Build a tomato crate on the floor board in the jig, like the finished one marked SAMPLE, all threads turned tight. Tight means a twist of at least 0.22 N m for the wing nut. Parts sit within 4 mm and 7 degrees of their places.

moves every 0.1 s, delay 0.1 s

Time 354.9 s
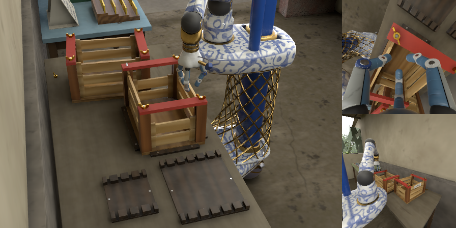C536 R515732610500600499405500468039t500472647i524514647m476514646e539643683

R469496521501462500500
R469496521500461500500
R468496521500461500500
R468496521501461500500
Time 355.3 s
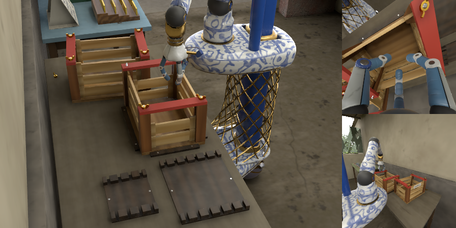C536 R502730619500600499439500421040t500472647i524514647m476514646e531640689

R469497521501461500500
R469497521500461500500
R469496521500461500500
R469496521500461500500
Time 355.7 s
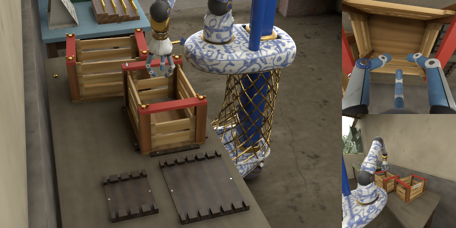C536 R488729628500600500493500400040t500472647i524514647m476514646e523639696

R469496521501461500500
R470496521501463500500
R471497519500465500500
R477498516500471500500
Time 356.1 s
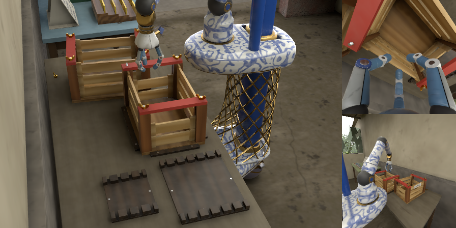C536 R475727637500600500547500412040t500472647i524514647m476514646e516639702

R484498511500479500500
R491498506500488501500
hold
R500500501500499500500
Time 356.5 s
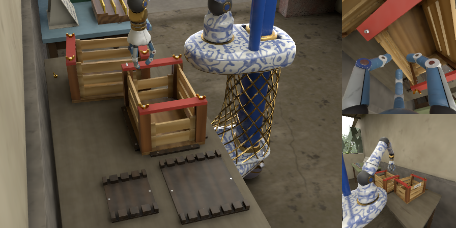C536 R469727641500600500569500428040t500472647i524514647m476514646e512640705

R500500500
hold
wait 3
R501500499
hold
